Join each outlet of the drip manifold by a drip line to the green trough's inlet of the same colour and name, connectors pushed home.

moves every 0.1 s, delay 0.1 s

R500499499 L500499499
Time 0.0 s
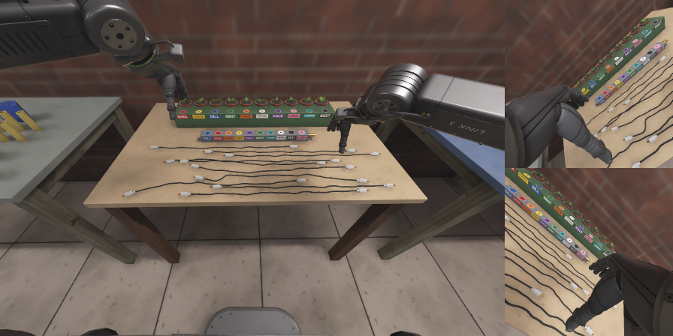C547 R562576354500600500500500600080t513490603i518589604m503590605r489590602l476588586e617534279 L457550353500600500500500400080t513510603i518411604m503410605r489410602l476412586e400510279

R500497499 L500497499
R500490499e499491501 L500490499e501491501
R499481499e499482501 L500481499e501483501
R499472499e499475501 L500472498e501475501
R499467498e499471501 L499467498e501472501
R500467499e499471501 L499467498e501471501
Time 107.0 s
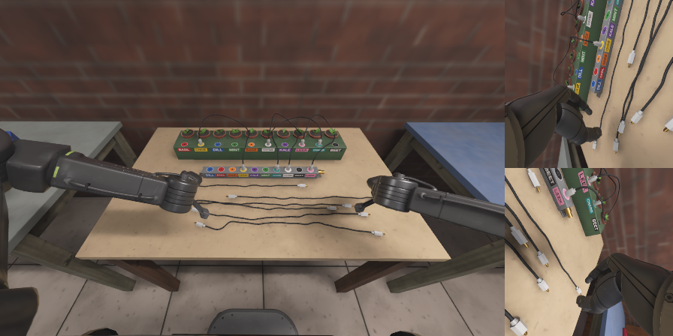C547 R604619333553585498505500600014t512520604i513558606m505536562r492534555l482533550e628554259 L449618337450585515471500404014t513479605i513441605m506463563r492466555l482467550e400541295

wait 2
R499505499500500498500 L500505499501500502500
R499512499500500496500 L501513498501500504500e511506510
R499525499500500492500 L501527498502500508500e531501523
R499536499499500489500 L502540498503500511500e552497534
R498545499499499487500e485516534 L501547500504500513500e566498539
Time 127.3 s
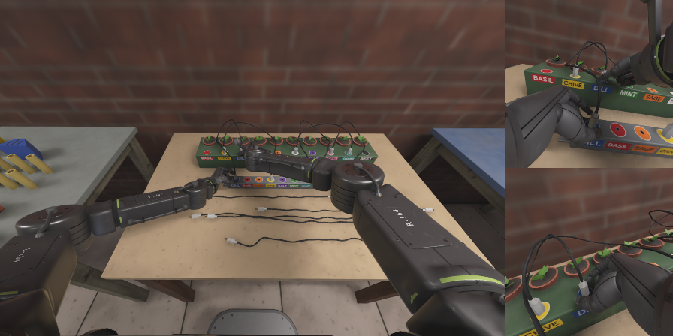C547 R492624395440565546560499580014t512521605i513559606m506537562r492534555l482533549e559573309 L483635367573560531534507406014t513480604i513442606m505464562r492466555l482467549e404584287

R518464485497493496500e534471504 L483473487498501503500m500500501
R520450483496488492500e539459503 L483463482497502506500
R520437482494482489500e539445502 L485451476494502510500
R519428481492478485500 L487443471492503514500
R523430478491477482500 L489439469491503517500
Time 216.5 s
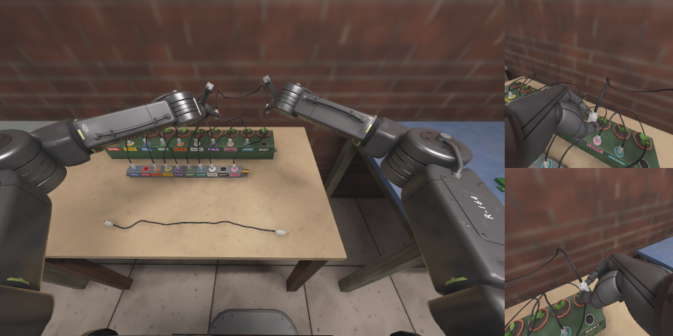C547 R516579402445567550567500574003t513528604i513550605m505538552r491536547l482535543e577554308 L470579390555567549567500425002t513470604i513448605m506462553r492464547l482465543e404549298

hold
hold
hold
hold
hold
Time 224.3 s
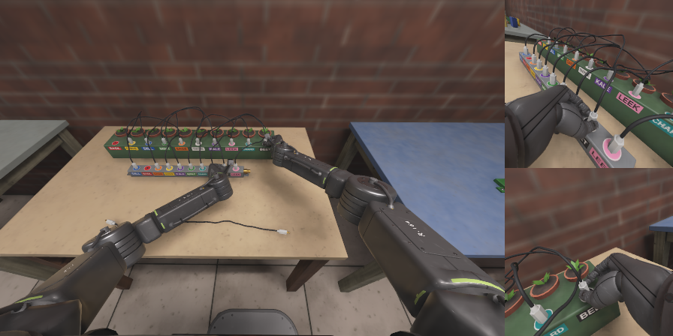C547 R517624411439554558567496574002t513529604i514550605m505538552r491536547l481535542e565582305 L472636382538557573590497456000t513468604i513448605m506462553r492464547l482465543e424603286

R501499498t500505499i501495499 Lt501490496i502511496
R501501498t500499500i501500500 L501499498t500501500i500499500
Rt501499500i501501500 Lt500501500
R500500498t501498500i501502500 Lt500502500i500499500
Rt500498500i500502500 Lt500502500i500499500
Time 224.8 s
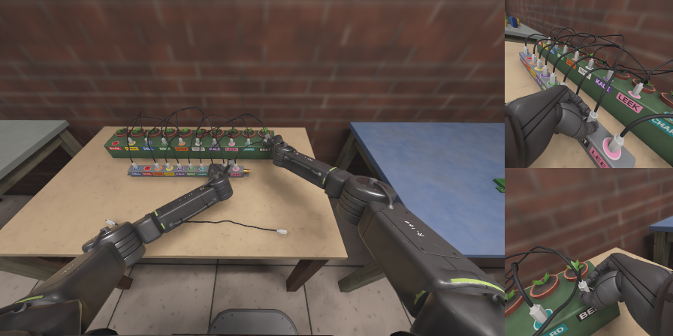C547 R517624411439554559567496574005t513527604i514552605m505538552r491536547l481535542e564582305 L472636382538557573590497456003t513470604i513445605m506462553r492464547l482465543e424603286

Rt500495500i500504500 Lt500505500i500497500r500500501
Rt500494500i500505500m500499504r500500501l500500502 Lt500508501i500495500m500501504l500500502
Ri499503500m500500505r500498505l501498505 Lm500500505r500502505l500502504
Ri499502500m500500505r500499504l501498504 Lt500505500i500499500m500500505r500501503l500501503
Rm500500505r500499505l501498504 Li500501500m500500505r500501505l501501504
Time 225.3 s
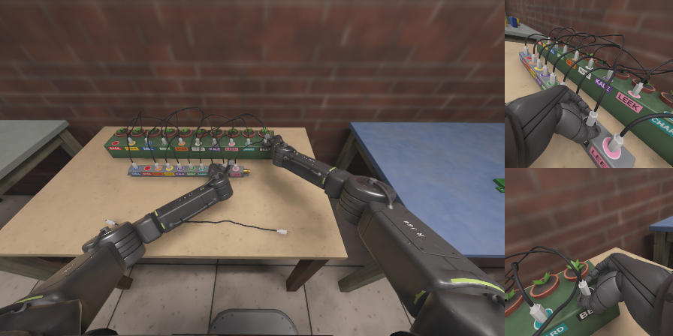C547 R517624411439554558567496574013t513521604i513557605m505538557r491535551l482534546e564582305 L472636382538557573590497456014t513478604i513440605m506463557r492466551l481466546e424603286

Rm500499504r500499504l500499503 Lm500501504r500501504l501501503
R502498497m500499503l500500503 L499497497t500501500i500501500m500500502r500501504
R504496495m500500502r500500502 L497494494m500500502r500500502l500500501
R508491491r500500501 L494489488500501501500l500500501
R512486487500499499500 L491483483499503501500
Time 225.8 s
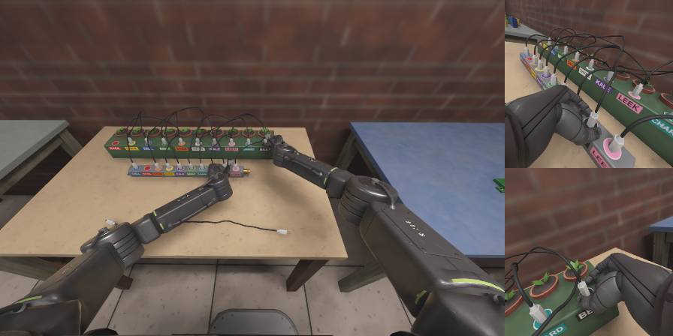C547 R518623410439554558567496574014t513521604i513558605m506537562r491534555l482533550e567582305 L471635380538557573590497455014t512479604i513442605m506463562r492466555l482467550e423603285

R516477485498497497500e535483499 L488476479498508503500
R517469484496493495500 L486469478496514505500
R516459485493488491500 L486463480495521508500
R514452487491483488500 L486458483493527510500e452461496
R512446489489480485500 L487456485492531512500e453453498
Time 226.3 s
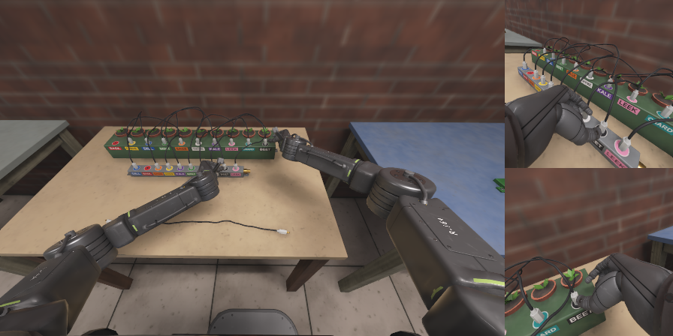C547 R523613405439560551561495579014t513521604i513558605m506537562r491534555l482533550e579575305 L467625373545563563581500442014t512479604i513442605m506463562r492466555l482467550e412598282

R510443490488478484500 L487455485491533512500
R511444489487479482500 L488455485491534513500
R512448486488480482500 L488454486491534513500
R513459479488483480500e506453497 L485458487492533514500
R516471472489486477500 L481464489493530517500
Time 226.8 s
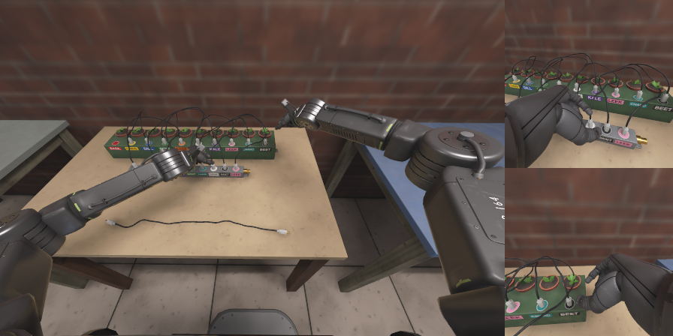C547 R529592400447582522535498594014t513521604i513558605m506537562r491534555l482533550e587548306 L462607367554579529545503411014t512479604i513442605m506463562r492466555l482467550e393576281

R520485465490490474500 L474475491494526521500
R523496459491493472500 L468485493496522526500
R525503456492495471500 L462494494498519529500
R526507455493496470500e510480491 L458501496499517532500
R526509456493497470500e507481492 L456505496500516533500
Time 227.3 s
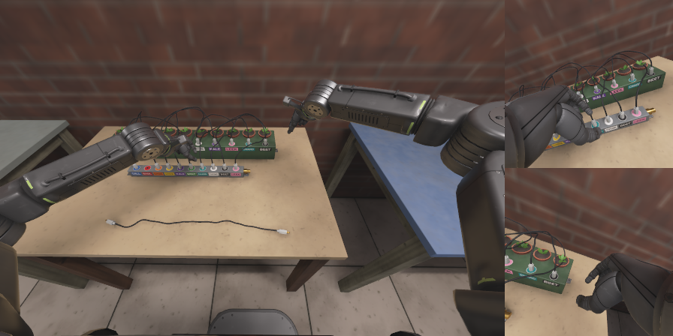C547 R537590386475596508525498597014t513521604i513558605m506537562r491534555l482533550e592538303 L450601363533594511516506402014t512479604i513442605m506463562r492466555l482467550e388566279

R527511457493497470500e505483493 L456506497500515534500
R529515460493497470500e501486496 L455507496500514534500
R531520464493497469500 L455508496500514534500
R532525469493497469500 L455508496501515534500
R533529473493497470500 L455509496501515534500
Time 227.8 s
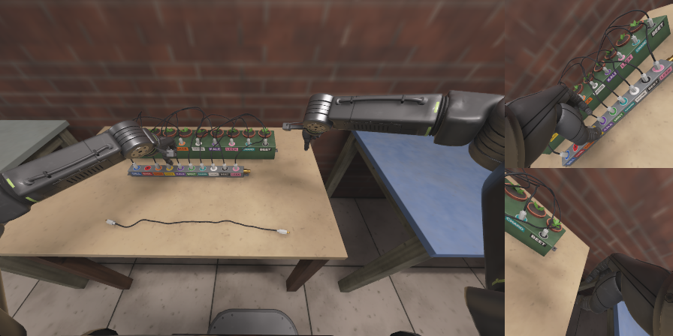C547 R549596370515599499519498598014t513521604i513558605m506537562r491534555l482533550e595532300 L431605362490599509492508401014t512479604i513442605m506463562r492466555l482467550e385562276

R531528476494497472500e490500506 L458508496501514532500
R529527479494498474500e485495507 L462507496500512529500
R524521483495498479500e485494507 L470506496500509523500e496496495
R518515487497499485500e488497506 L479504497500507517500
R511508492498499491500 L487502498500504511500
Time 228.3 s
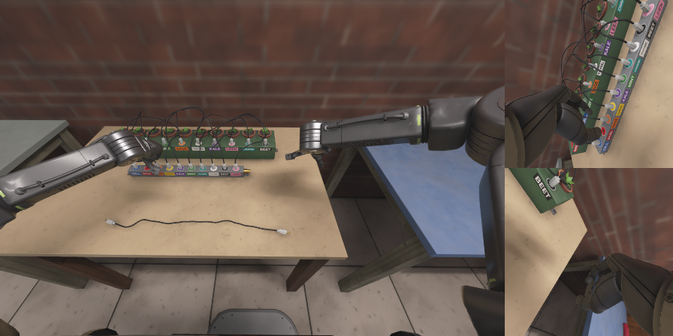C547 R562606361548587493515500599014t513521604i513558605m506537562r491534555l482533550e592530301 L414607361455588514473502404014t512479604i513442605m506463562r492466555l482467550e383560273

hold
hold
hold
hold
hold
B496502500
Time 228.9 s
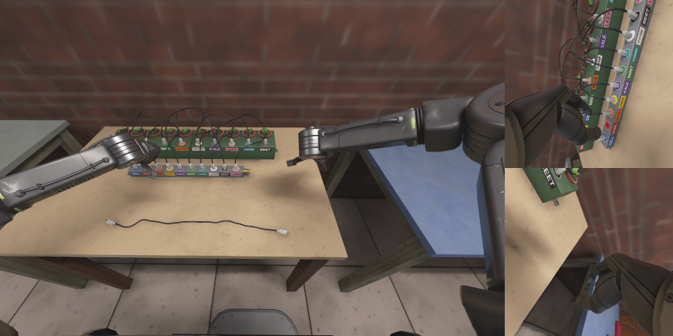C547 R564608360553584492515500599014t513521604i513558605m506537562r491534555l482533550e590530302 L412608361449585515470499404014t512479604i513442605m506463562r492466555l482467550e383560272

B488507500
B477513500
B467518499
B459523499
B453527499
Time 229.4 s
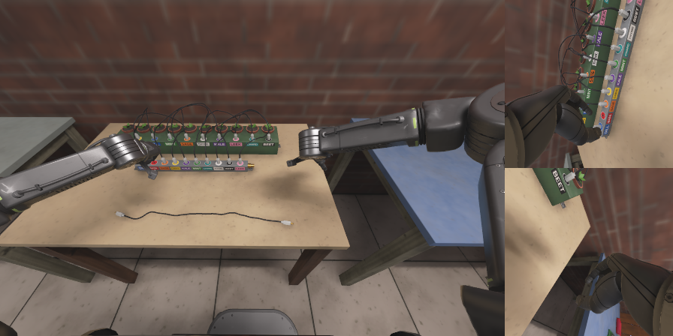C547 R564608359553584492515500599014t513521604i513558605m506537562r491534555l482533550e591530303 L411608360449585515471499404014t512479604i513442605m506463562r492466555l482467550e383559273

B447530499
B444531499
R500500499 B443532499
B444532499
B446531499
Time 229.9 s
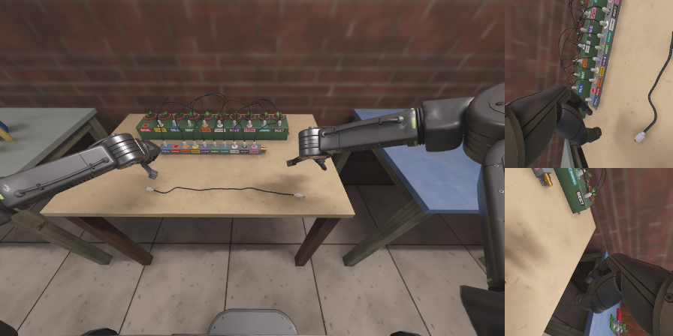C547 R564608360553584492515500599014t513521604i513558605m506537562r491534555l482533550e590530302 L412608361449585515471500404014t512479604i513442605m506463562r492466555l482467550e383560272

B451528499
B458524500
B465519500
B474514500
B484509499
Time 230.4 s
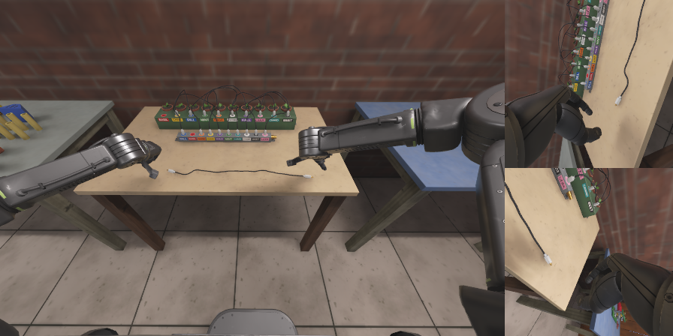C547 R564608361553584492515500599014t513521604i513558605m506537562r491534555l482533550e591531303 L412608362449585515470500404014t512479604i513442605m506463562r492466555l482467550e384560274

hold
hold
R502502501 L502501501 B500500500
R501504502500500499500 L501503503500500501500
R499508503500500498500 L500508505501500502500
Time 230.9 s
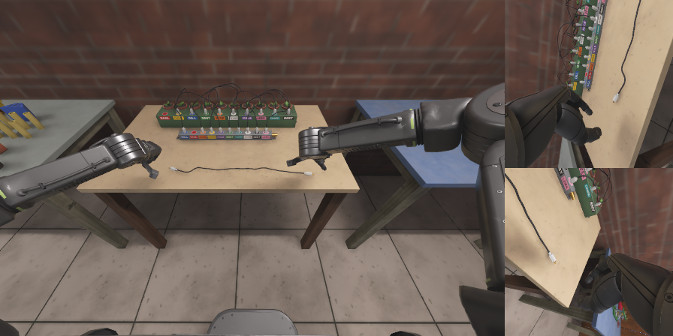C547 R564609360553584492515500599014t513521604i513558605m506537562r491534555l482533550e590530301 L412609361449585515470499404014t512479604i513442605m506463562r492466555l482467550e382560272

R499519511500500496500 L500519514502500504500
R500531521499500494500 L502531525502500506500
R501540529499500493500 L503540534502500507500
R500545532499500492500e464538519 L503544538503500508500
R500546532499500492500e460543518 L503546538503501509500
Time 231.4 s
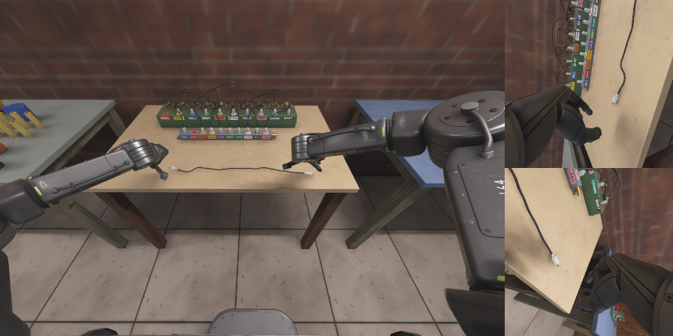C547 R564618368559580491515501599014t513521604i513558605m506537562r491534555l482533550e584537306 L412618370444581516471499404014t512479604i513442605m506463562r492466555l482467550e387564278

R499546531499500491500 L503546538504501509500
R499545531500500492500 L503545536504501509500
R499543530500499492500e459559505 L503542534504500508500
R500535524500499494500e466554501 L503534528503500507500
R500526516500499495500e474543497 L503524520502500505500
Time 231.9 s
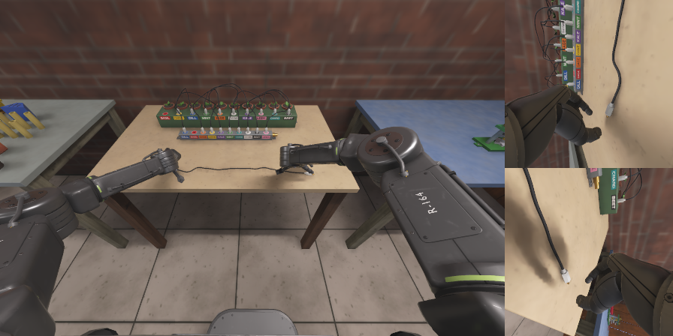C547 R564636380567573489516501599014t513521604i513558605m506537562r491534555l482533550e568556312 L412636385435573520471500404014t512479604i513442605m506463562r492466555l482467550e401574290

R501515508 L502513511
hold
hold
hold
hold
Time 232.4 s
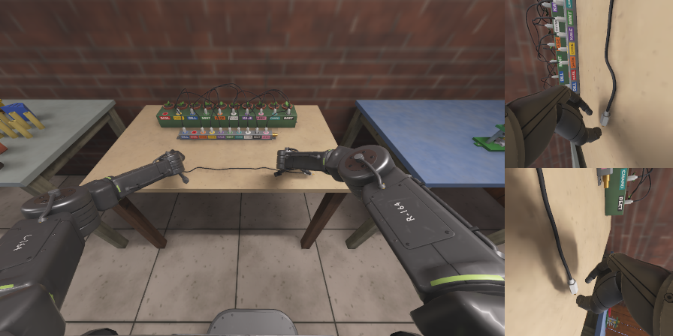C547 R564641384570571489515500599014t513521604i513558605m506537562r491534555l482533550e562566311 L412641389433571521471500404014t512479604i513442605m506463562r492466555l482467550e408578294

hold
R500504498 L501505499
R500509497 L501510498501501501500
R500511497e496516496 L501513498
R500511497e496517496 L500512499
R501510498e496517496 L500510499500500500500
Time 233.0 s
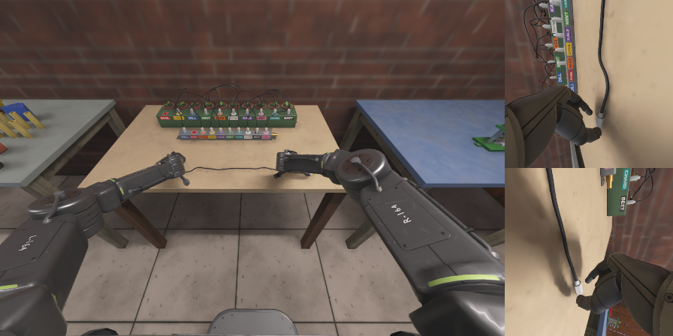C547 R564644383570571489515500599014t513521604i513558605m506537562r491534555l482533550e561570310 L412645389432570522470500405014t512479604i513442605m506463562r492466555l482467550e410580294

R501509498e496515496 L500508499
R501506498
L501502499
hold
hold
